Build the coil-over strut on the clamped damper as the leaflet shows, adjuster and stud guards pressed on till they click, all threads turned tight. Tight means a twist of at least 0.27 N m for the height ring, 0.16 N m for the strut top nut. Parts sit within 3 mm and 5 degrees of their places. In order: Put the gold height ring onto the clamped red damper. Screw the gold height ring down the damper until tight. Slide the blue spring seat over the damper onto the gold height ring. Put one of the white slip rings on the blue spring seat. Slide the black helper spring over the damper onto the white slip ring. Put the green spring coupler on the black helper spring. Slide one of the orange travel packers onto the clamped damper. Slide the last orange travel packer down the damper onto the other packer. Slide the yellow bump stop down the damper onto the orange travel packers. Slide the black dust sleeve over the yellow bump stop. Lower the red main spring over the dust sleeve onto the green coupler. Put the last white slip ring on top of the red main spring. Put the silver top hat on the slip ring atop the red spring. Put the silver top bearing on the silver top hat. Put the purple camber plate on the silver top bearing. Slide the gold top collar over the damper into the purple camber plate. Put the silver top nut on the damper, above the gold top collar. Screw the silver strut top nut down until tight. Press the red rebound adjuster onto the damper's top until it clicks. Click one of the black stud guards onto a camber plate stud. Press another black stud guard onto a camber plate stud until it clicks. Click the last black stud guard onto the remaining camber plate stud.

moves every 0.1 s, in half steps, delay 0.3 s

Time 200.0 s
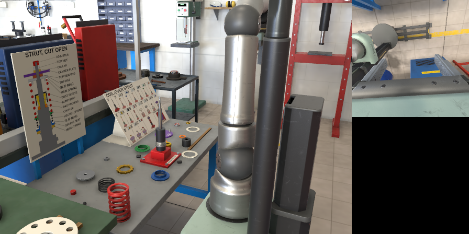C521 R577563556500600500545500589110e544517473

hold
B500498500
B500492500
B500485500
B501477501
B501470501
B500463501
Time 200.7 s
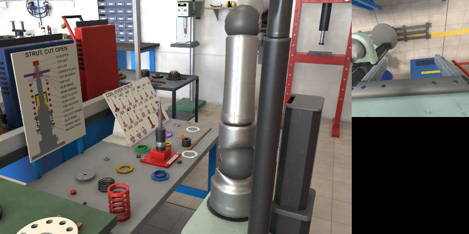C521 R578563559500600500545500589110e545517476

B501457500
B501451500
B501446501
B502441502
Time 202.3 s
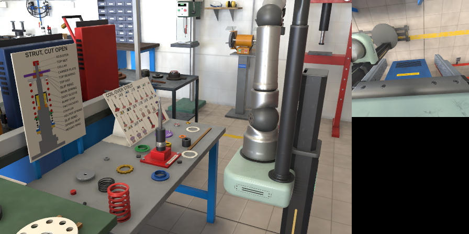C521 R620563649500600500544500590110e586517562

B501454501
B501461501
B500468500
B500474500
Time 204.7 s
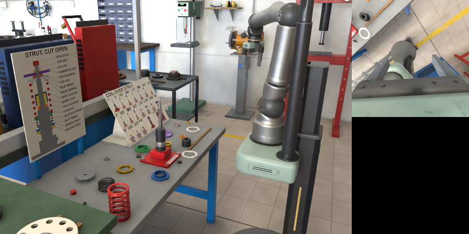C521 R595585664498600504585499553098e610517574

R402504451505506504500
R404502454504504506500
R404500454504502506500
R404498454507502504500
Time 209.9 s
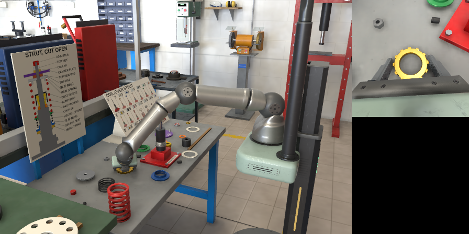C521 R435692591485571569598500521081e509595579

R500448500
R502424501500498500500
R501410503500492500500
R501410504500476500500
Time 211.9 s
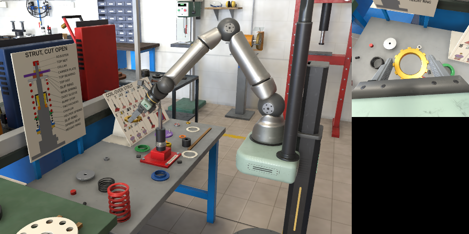C521 R447629600430571501502500600081e558530603

R518462510500460500500
R520456509500454500500
R522454511498452499500
R524456510498450499500
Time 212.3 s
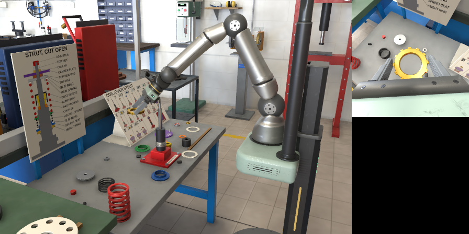C521 R449621601431571484477500597081e561527597

R525458513500450500500
R529460514500450500500
R532464517500450500500
R536468520500450500500
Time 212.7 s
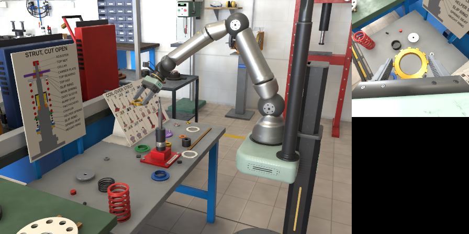C521 R456610604444571457438500579081e563526602

R539474521498450499500
R543480523498450499500
R548488528500458500500
R553496532500468500500
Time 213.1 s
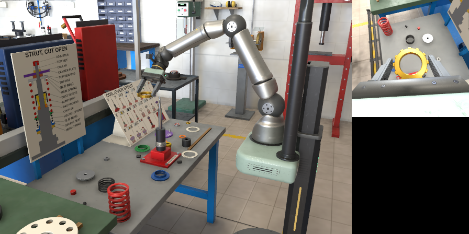C521 R464603608465571439413500550081e561529608

R551502531498482499500
R541504528
R524502516
R509502505
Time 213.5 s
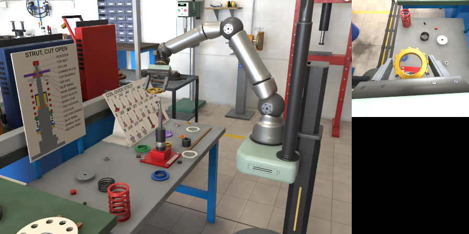C521 R475602615481571432404500527081e561531612

hold
hold
R497526495
R494556492
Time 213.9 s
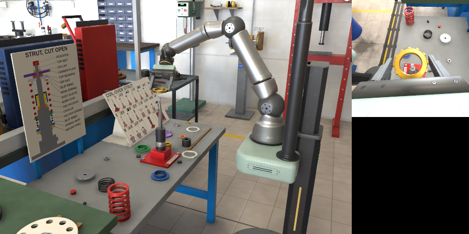C521 R478602617481571432404500527081e562530613

R494580494e481518519
R497594497e477524526
R500604500
R500606500
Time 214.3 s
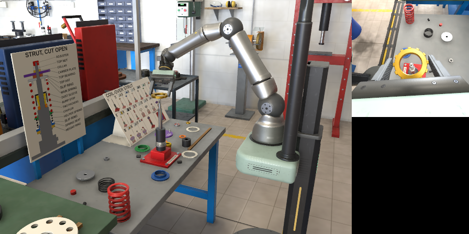C521 R478611616481571432404500527081e560531614

R502602501
R502594501
R500572500
R500552500
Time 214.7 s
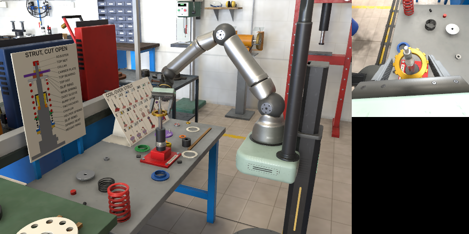C521 R478634616481570431404501527081e554538620

R500536500
R500530500
R500540500
R500554500e486530523
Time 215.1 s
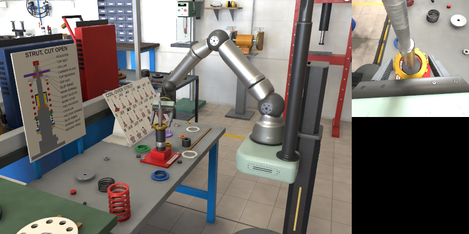C521 R478650616481571432404501527081e547546625

R500566500
R500568500
R500556500
R500536500
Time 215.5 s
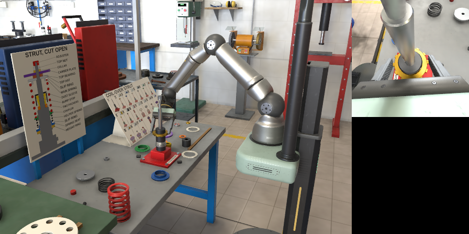C521 R478661616481571432404500527081e543553629

R500518500
hold
hold
R498502499500516500500
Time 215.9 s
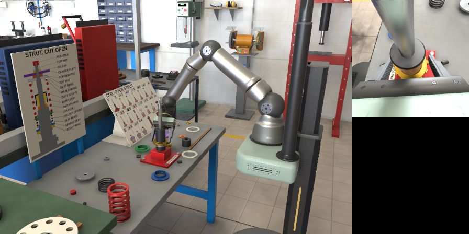C521 R478670616481570432404500527081e540558631

R498502499500534500500
R496502501500552500500
R496502501500564500500
R495502503502564501500e544470514
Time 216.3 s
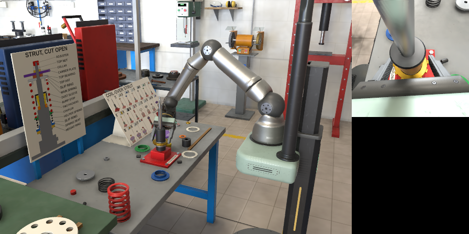C521 R477670616475570433406500535081e541557631

R495502503502558501500e549482531
R495502503500554500500e553494545
R497500501500548500500e543500537
R498502499500542500500
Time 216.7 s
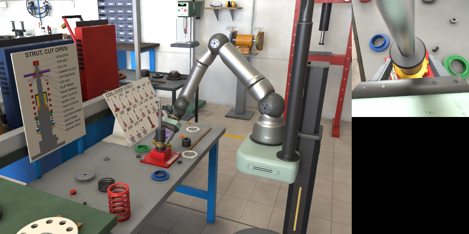C521 R477670617445570455437500577081e552549635

R498502499501538498500
R500502500501538498500
R498502499498546499500
R500502500498556499500
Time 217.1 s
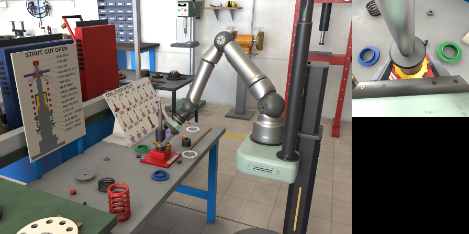C521 R476670617433570477467500594081e554547634

R499502502498564499500
R499502502500568500500
R501502503500572500500
R501502503498570499500
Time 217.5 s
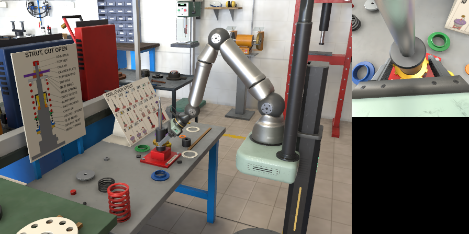C521 R476670618429570507509500600081e545542614

R501502503500568500500
R503502503500566500500
R503502503500562500500e480516426
R501502503500562500500e480520458
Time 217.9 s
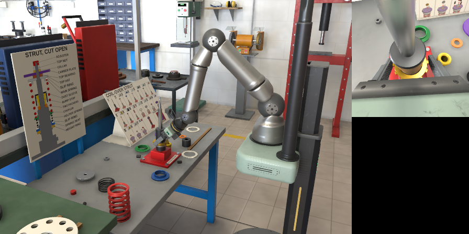C521 R476670619440570539554500584081e539542596

R501500503499568502500e475526498
R504500501499576502500e469534524
R504502501501582503500
R504502501501584503500
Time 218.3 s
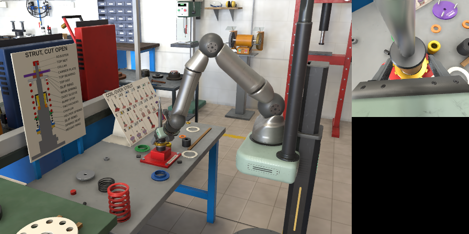C521 R477670620467571562588500547081e534545580

R504502499500586500500
R505502497500586500500
R505502497502580501500
R503502497502572501500
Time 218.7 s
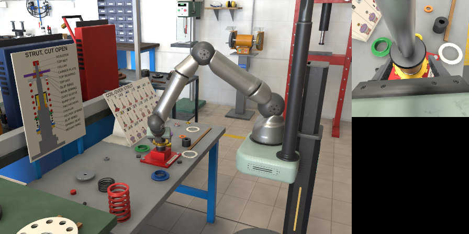C521 R478670620511571570599500485081e527554585

R503502497502560501500
R501502496502544501500
R501502496500526500500
R501502498500512500500
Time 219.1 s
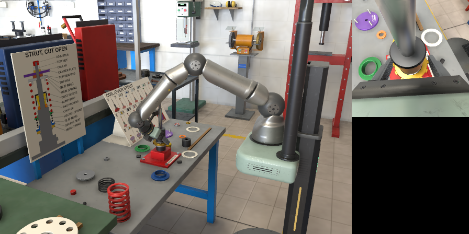C521 R479670619548571552574500433081e519567591

hold
hold
R501502498500500500515
hold
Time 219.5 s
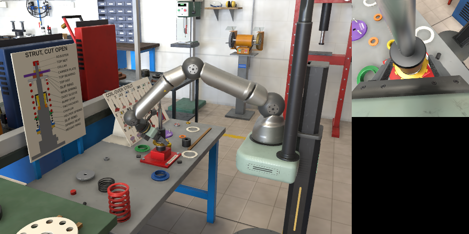C521 R480670619556571544562500422081e517571594

hold
hold
R499498504503494499500
R499502504506480496500
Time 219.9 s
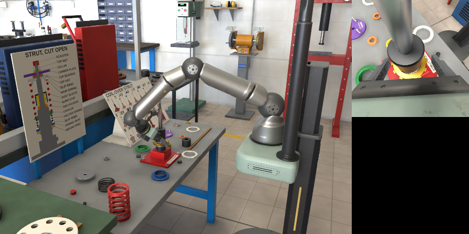C521 R480671618556571544562499422096e517572594

R499504504509464492500
R497504503511448491500
R495504503513430494500
R493506502514414496500
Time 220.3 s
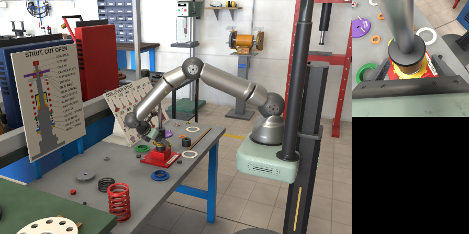C521 R480671619551567554573500432096e517571591

R493504502511406497500
R491502501507404498500
R492500498502410501500e540446456
R495500496500422500500e535458444
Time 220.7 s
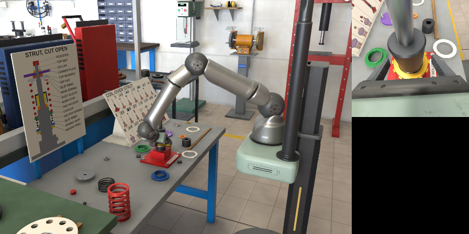C521 R478672620517560578598501479096e520565583

R497498497498432499500e528472452
R497500497498436499500
R499500497500438500500
R496500499500438500500
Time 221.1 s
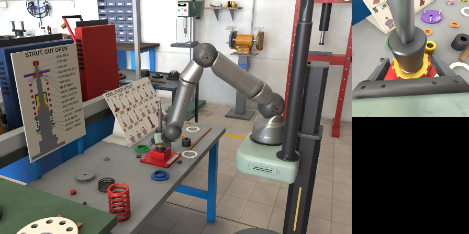C521 R477672620461559571588500548096e529553570

R493500496500436500500
R493500496500432500500
R494500494499428502500
R496498494499426502500
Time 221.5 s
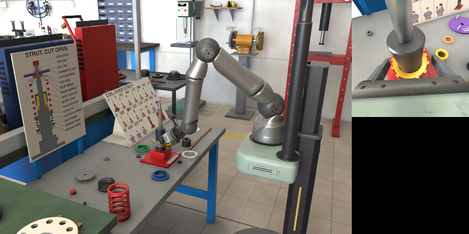C521 R477672619433559545556499583096e531549581

R496498494499426502500
R496496494499424502500
R497498497499422502500e517514583
R499498497499422502500e505522561
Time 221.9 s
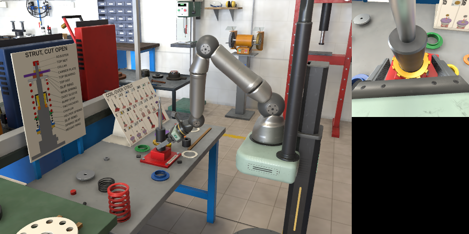C521 R476672617420559503504500600096e533549602

R499498497499420502500e481534525
R499498497499412502500e467548512
R502500494497404501500
R505500497498402499500
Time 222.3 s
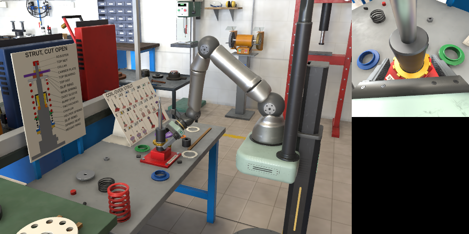C521 R477672616431559458447500585096e534553614

R507500498500406500500e460570508
R507500498500418500500
R506500500500432500500
R504500499500452500500
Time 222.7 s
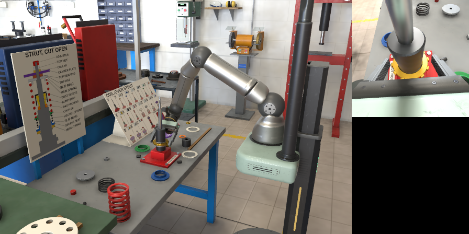C521 R477672616471559425407500536096e528563617

R501502498500468500460
R500500500500482500460
R500500500500494500460
R500500500499500502490
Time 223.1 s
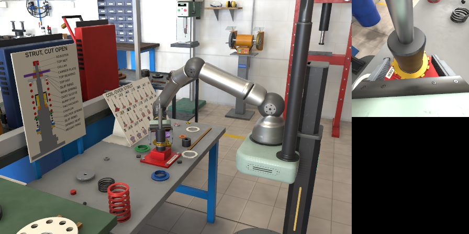C521 R478672616510559420401500488091e520577616

R500500500500502500490
R498500499500514500490
R498500499499528502500
R496500499499546502500
R496500499499562502500
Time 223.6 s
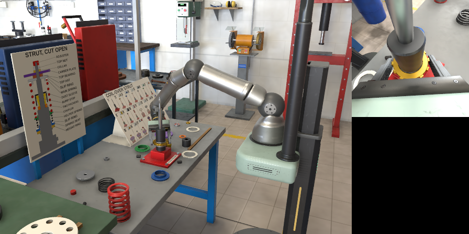C521 R478672616511559420401500487081e521576616

R494500500499572502500
R494500500499578502500
R493500502499582502500
R493500502499582502500e529448482
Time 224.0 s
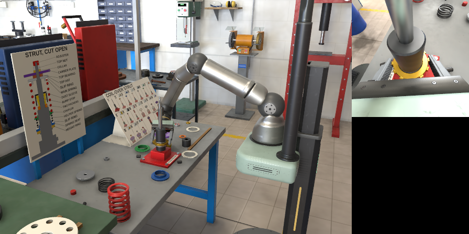C521 R478672616484559421402500520081e524569617

R493498502500582500500
R495498503500582500500
R495500503500578500500e501472446
R497500503500574500500e487484424
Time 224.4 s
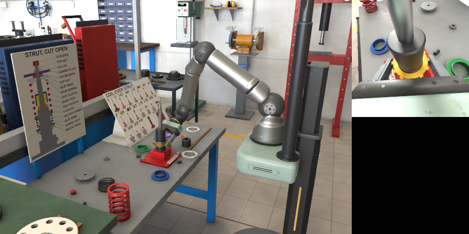C521 R476672617435558451440500580081e533554613

R497500503501572498500
R499500504501572498500e486494403
R499500504500570500500
R501500504502568501500
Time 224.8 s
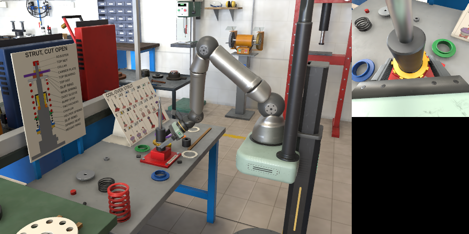C521 R476672618419558492490500600081e532550603

R501500504503568499500
R501500503501564498500
R503500503503560499500
R503500503503556499500
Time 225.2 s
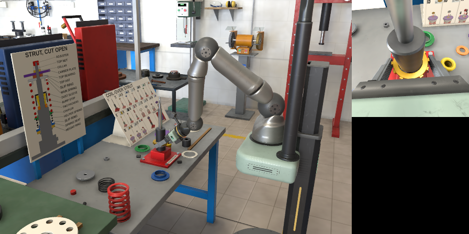C521 R476672619430559541551500586081e530550576

R501498503502554501500e497522453
R502500501502554501500e487516500
R502500501502556501500e477514543
R501498503500566500500e469526555
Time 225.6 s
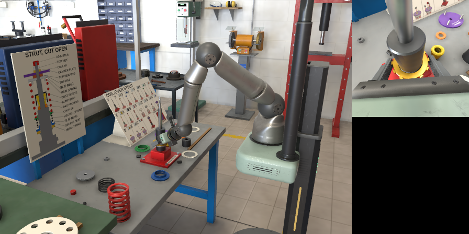C521 R477672620453559566581500558081e530553563

R504498501500578500500
R504500501500582500500
R504500499500582500500
R505500497500582500500
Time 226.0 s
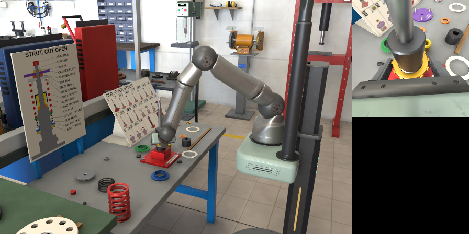C521 R478672620488559580599500515081e526557568

R505500497500582500500
R504500495500574500500e471566558
R503500497500562500500e479556563
R501500496500546500500e489542553
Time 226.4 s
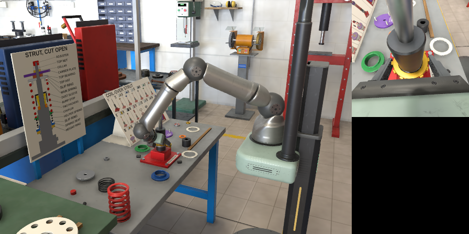C521 R479672620539559571588500452081e517571578

R501500496500532500500e494530544
R501500498500516500500
R501500498500506500500
hold
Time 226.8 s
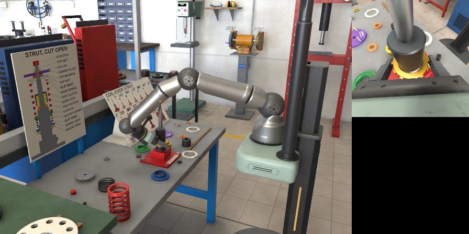C521 R480673619569559543553500415081e512584592

hold
R501500498500500500515
hold
hold
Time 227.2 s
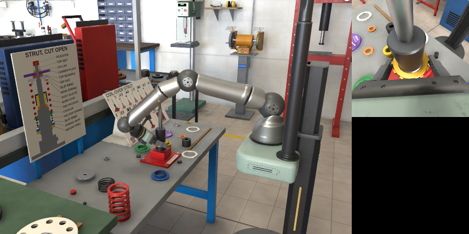C521 R480673619571559539549500413081e512585593

hold
R499498504500492500500
R499500504500476500500
R497500501500458500500
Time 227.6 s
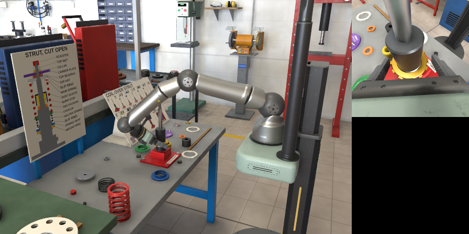C521 R480673618571559539549500413096e512585593

R497500501500442500500
R496498505502424501500
R494498504502408501500
R493498502500400500500
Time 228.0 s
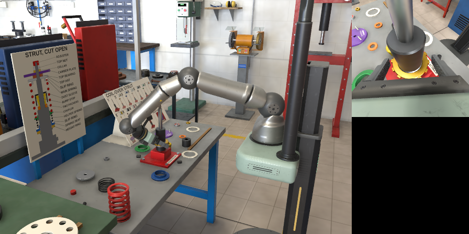C521 R480673619563559551564500423096e513581590

R491498501500398500500
R492500499500406500500e544436462
R495500496500420500500e537454451
R495500496500430500500e529468444
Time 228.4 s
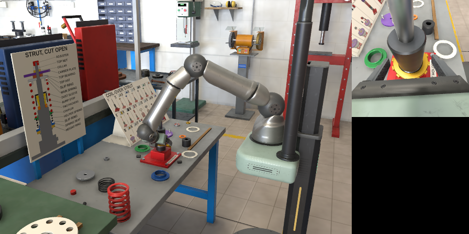C521 R478672620517558579598500479096e520564581

R497500497500436500500
R496500499500438500500
R496500501498436499500
R495500496498436499500
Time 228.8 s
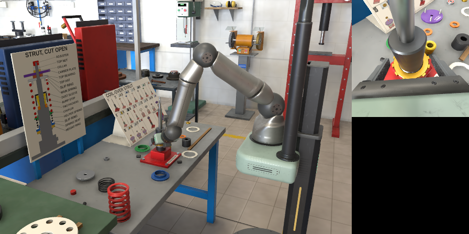C521 R477672619461558571588500548096e529552570

R494500494500432500500
R494500494499430502500
R496498494499428502500
R496498494499426502500
